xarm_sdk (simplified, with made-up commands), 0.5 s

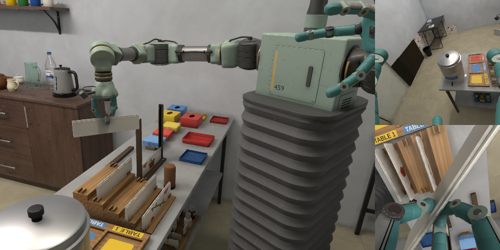R 493 -496 333, -1 0 -100, -28 -96 0, 4, tips 0 -12 145, 5 7 142, -4 7 143. L 422 210 656, 74 -61 -29, -59 -79 15, 142, tips 0 82 147, 71 -41 147, -71 -41 147. Base. Camera 957 450 694, -64 -69 -34, -75 66 4
right.set_servo_cartesian([493.1, -496.5, 332.7, 179.7, 0.6, -16.5])
right.set_gripper_position(22)
right.move_thumb(0.0, -12.0, 145.1)
right.move_index(5.1, 7.4, 142.4)
right.move_middle(-4.4, 7.4, 143.2)
left.set_servo_cartesian([422.0, 210.3, 656.5, 152.3, -70.7, -10.4])
left.set_gripper_position(850)
left.move_thumb(0.0, 82.0, 146.6)
left.move_index(71.1, -41.1, 146.5)
left.move_middle(-71.1, -41.1, 146.5)
base.move(0.0, 0.0, 0.0)

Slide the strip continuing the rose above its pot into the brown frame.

right.set_servo_cartesian([438.3, -495.9, 375.3, 178.4, -0.2, -62.4])
right.set_gripper_position(266)
right.move_thumb(0.0, 24.7, 116.3)
right.move_index(-27.6, -16.1, 103.5)
right.move_middle(30.3, -17.2, 101.3)
left.set_servo_cartesian([422.1, 210.2, 656.5, 152.2, -70.8, -10.3])
base.move(0.1, 0.2, 0.0)
